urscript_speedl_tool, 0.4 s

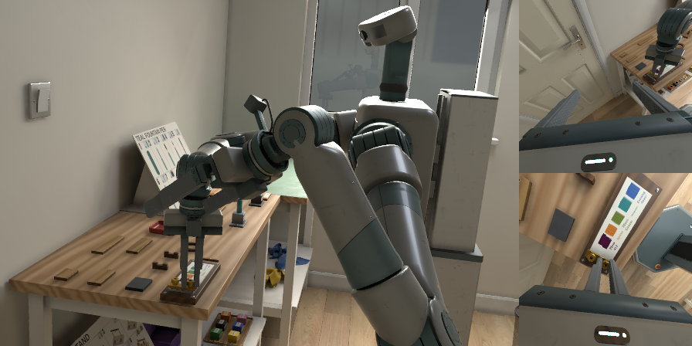R -123 527 1185, 0 100 0, 98 0 18, 17. L -109 261 882, -70 59 40, 59 15 79, 128. Base. Camera 1349, 1 22 98, 100 -7 0

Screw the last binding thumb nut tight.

speedl(in_tool([-0.001, 0.000, 0.000, 0.00, 0.00, -0.98]), a=5) # right
rq_move(192) # right
speedl(in_tool([0.000, 0.000, 0.000, 0.00, 0.00, 0.00]), a=5) # left
rq_move(0) # left
set_base([0.000, 0.000, 0.000])
